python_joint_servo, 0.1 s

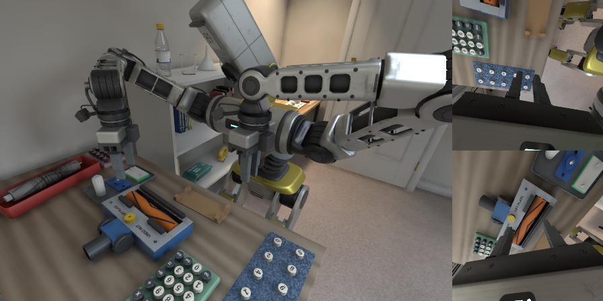R joints 130 41 -113 107 120 -86 109, 399 -161 167, 0 1 -100, -76 -65 -1, 60. L joints 145 40 -106 131 -44 82 -10, 248 119 190, 0 0 -100, -100 2 0, 22. Torso joints 239. Base. Camera 635 340 483, -71 -53 -47, -61 79 3
right.servo_j([2.274, 0.709, -1.967, 1.865, 2.093, -1.507, 1.896])
right.gripper.move(0.060)
left.servo_j([2.537, 0.705, -1.849, 2.292, -0.776, 1.426, -0.175])
left.gripper.move(0.022)
torso.move(0.239)
base.move(0.000, 0.000, 0.000)

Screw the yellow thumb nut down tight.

right.servo_j([2.309, 0.730, -1.976, 1.877, 2.114, -1.531, 1.798])
left.servo_j([2.539, 0.705, -1.847, 2.289, -0.774, 1.428, -0.176])
torso.move(0.238)
